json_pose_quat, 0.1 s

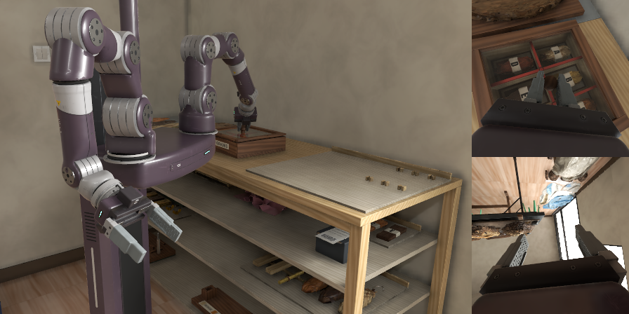R 294 -430 923, 86 -12 -50, 13 99 -2, 94. L 27 680 939, -34 61 -72, 87 50 1, 27. Base. Camera 705 -1042 1277, -37 90 -25, 92 38 1
{"right": {"position": [0.294, -0.430, 0.923], "rotation": [0.500, 0.052, 0.864, -0.041], "gripper": 0.094}, "left": {"position": [0.027, 0.680, 0.939], "rotation": [0.323, -0.464, -0.802, -0.193], "gripper": 0.027}, "base": [0.000, 0.000, 0.000]}

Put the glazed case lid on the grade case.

{"left": {"position": [0.027, 0.680, 0.933], "rotation": [0.324, -0.464, -0.802, -0.193], "gripper": 0.017}, "base": [0.000, 0.000, 0.001]}
